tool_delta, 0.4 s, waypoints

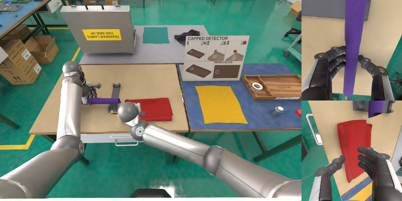R -83 628 401, -1 86 52, -1 -52 86, 30, tips 0 -25 145, 23 23 147, 0 23 147, -23 23 147. L -355 648 510, 0 100 3, 1 3 -100, 28, tips 0 24 145, 23 -22 147, 0 -21 147, -23 -21 147. Base. Head 0 52. Camera 1523, 0 79 62, 100 0 0

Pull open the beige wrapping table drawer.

R500500500501500500499t500500500i500500500m500500500r500500500 L500500500500500500486t500481493i500509498m500511497r500511497 B500500500
